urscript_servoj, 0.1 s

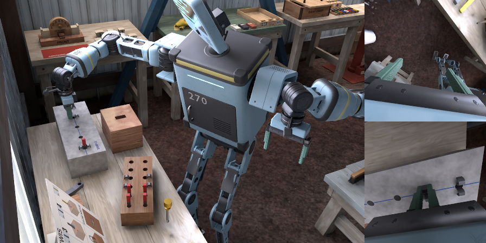R joints 104 91 -99 93 -90 77 -148, 360 -607 128, 0 0 -100, -50 -87 0, 13. L joints 33 101 11 128 -65 103 -139, 290 405 362, 0 0 -100, 0 -100 0, 110. Torso joints 472. Base. Camera 1240 649 1095, -68 -47 -56, -58 81 3
servoj([1.8131, 1.5897, -1.7332, 1.6148, -1.5760, 1.3471, -2.5916]) # right
rq_move(224) # right
servoj([0.5795, 1.7619, 0.1855, 2.2385, -1.1308, 1.8045, -2.4298]) # left
rq_move(0) # left
set_torso([0.472])
set_base([0.000, 0.000, 0.0000])

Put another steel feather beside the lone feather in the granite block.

servoj([1.8028, 1.5891, -1.7389, 1.6129, -1.5739, 1.3191, -2.5935]) # right
rq_move(175) # right
servoj([0.5753, 1.7646, 0.1869, 2.2376, -1.1305, 1.8015, -2.4310]) # left
set_base([0.000, 0.000, 0.0004])
